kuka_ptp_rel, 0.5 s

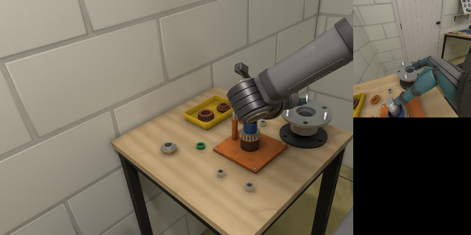R joints -65 10 -32 119 132 -87 17, 395 15 152, 62 -49 -61, -62 -79 1, 81, tips 13 -11 103, 20 89 105, 5 89 106. Torso joints 449. Base. Camera 67 562 504, 69 -52 -51, -65 -75 -12

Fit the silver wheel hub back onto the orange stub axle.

PTP_REL {A1 -2.42, A2 23.70, A3 0.48, A4 9.30, A5 4.52, A6 9.57, A7 32.62}
